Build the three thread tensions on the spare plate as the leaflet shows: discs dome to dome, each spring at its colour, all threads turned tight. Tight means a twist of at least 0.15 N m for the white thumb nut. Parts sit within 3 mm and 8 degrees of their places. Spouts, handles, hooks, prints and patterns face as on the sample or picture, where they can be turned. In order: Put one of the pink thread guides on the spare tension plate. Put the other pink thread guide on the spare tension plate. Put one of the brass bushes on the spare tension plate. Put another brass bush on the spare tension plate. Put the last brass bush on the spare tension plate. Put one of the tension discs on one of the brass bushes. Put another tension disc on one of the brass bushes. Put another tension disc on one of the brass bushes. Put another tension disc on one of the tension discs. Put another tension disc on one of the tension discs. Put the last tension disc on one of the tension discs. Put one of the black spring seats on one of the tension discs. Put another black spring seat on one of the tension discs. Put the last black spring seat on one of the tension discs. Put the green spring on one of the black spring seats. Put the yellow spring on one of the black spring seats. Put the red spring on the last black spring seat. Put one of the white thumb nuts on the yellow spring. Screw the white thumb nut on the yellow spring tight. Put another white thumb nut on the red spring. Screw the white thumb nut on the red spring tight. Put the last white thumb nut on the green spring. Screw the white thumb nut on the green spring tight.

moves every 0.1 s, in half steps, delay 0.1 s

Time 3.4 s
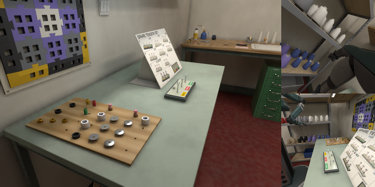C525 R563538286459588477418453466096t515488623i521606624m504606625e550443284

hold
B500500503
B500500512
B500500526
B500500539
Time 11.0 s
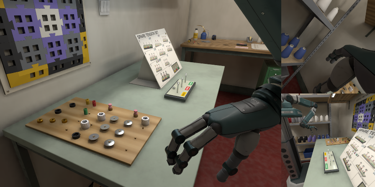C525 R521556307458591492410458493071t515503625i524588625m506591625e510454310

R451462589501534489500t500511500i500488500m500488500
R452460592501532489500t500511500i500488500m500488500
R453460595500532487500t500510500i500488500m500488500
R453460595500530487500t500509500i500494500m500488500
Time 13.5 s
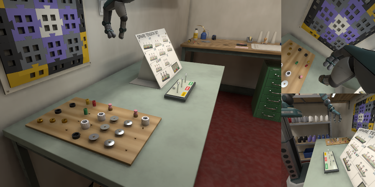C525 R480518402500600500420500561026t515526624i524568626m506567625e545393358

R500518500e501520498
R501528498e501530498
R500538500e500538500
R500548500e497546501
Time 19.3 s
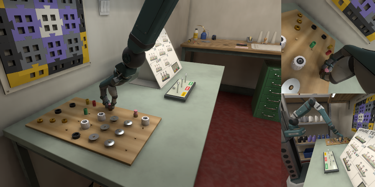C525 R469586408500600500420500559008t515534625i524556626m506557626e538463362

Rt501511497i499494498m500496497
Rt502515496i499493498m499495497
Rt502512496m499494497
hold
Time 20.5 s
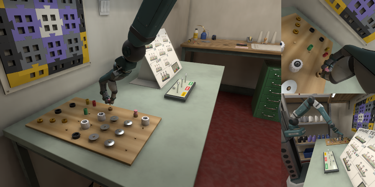C525 R470576409500600500420500560004t515537624i525555626m506555625e543455359

R569448554500516500500
R584476569498520499500
R591492572498522499500t501513496i497492496m500494497
R593500573500522500500t502514495i497491496
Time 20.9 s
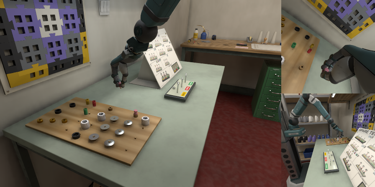C525 R485566420500600499428500569003t515537624i524555626m506555625e552449362

R593500576500522500500t502515495
R593500576501522498500
R596502575501522498500
R596502575500522500500
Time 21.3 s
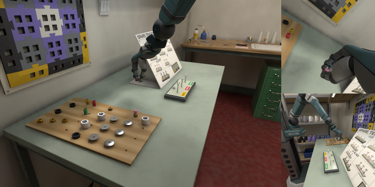C525 R503566435500600500440500580003t515537624i524555625m506555625e560448368

R594500574500522500500
R594500574500522500500
R596500575500522500500
R596500575500522500500
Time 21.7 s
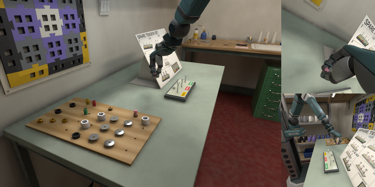C525 R523567450500600499454501589003t515537624i524555625m506555625e568450374

R594500574500520500500
R593500573501520498500
R588500569501518498500
R568500551502514501500
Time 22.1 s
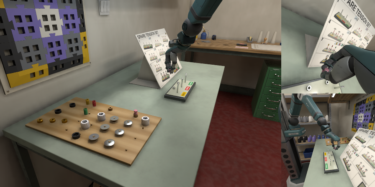C525 R541567465500600499468501595003t515537624i524555625m506555625e575453380

R546498533502510501500
R524500515
R511500506
hold
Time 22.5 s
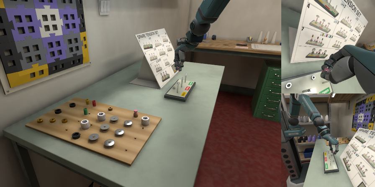C525 R549567471500600500474500597003t515537624i524555625m506555625e578454382

hold
R500512500
R498528499
R498542499
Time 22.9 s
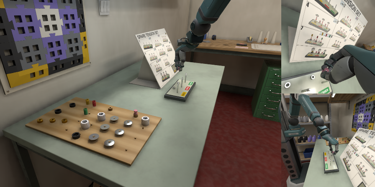C525 R550568471500600500474500596003t515537624i524555625m506555625e578456383

R498548499
R500548500
R501546498
R501534498
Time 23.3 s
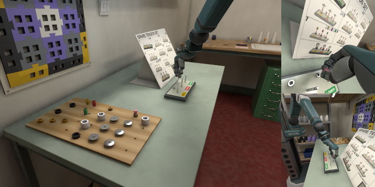C525 R549578471500600500474500596003t515537624i524555625m506555625e576461387

R500524500
R500518500
R500520500
R500522500
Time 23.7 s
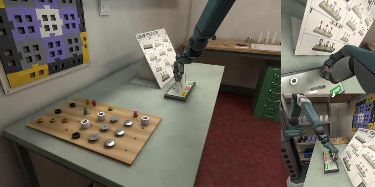C525 R549582471500600500474500596003t515537624i524555625m506555625e576464389

R500522500
R501522498
hold
hold
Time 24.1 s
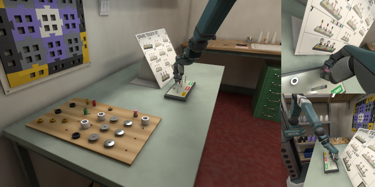C525 R549583471500600501474499596004t515535624i523554625m506554624e576464389

R501514498
R501508498
R501502498
R501498498
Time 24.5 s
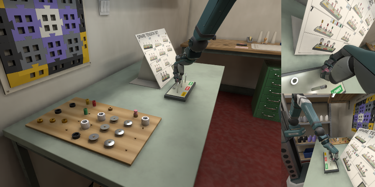C525 R549583471500600500474500596003t515536624i524554625m506555624e576464389

R501496498
hold
hold
R500498500t501507498i499496499m500497499
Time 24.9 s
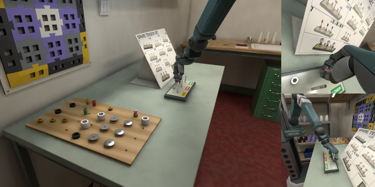C525 R549583471500600500474500596003t515537624i524555625m506555625e576463389

Rt500499500i500499500m500499500
Rt500498500i500502500m500502500
Rt500496500i500504500m500504500
Rt500493500i501511500m500509500
Ri500510499m500509500
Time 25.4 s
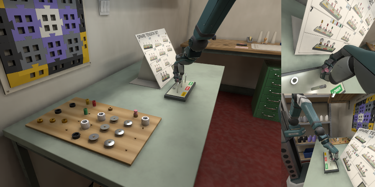C525 R549583471500600500474500596010t515533624i524558626m506559625e576463389

Rt500497500i500505499m500505500
hold
R500492500
R500476500
